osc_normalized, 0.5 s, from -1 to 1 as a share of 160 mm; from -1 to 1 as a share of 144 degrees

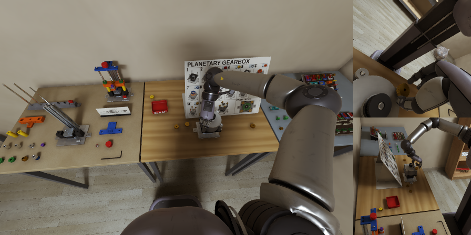R 437 -159 136, 1 0 -100, -95 31 -1, 17, tips 12 19 104, 13 61 106, 5 36 62, -8 34 55. Base. Camera 122 -7 669, 55 -4 -83, -7 -100 0

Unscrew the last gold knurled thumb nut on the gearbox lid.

[0.000, -0.003, -0.033, -0.001, -0.001, -0.432, 0.58, 0.000, 0.000, 0.000, 0.000, 0.000, 0.000, 0.000, 0.000, 0.000, 0.000, 0.000, 0.000, 0.000, 0.000, 0.000]
